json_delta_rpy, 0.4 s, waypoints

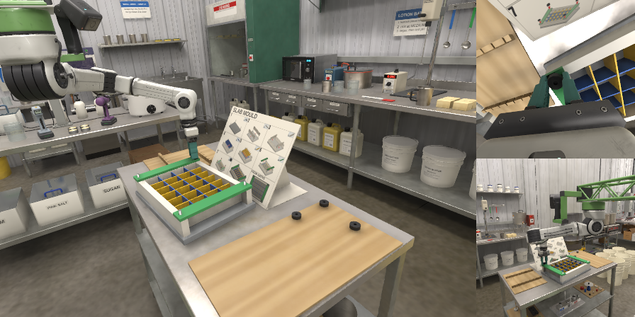R 762 122 105, 0 0 -100, -20 -98 0, 29. Base. Camera 385 -888 526, 46 79 -39, 85 -53 -7

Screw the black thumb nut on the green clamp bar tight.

{"arm": {"position": {"x": 0.2, "y": 0.2, "z": 0.6}, "rotation": {"roll": 0.0, "pitch": 0.0, "yaw": 0.3}, "grip": 0.41}, "base": {"forward": 0.0, "left": -0.1, "turn_left": 0.0}}
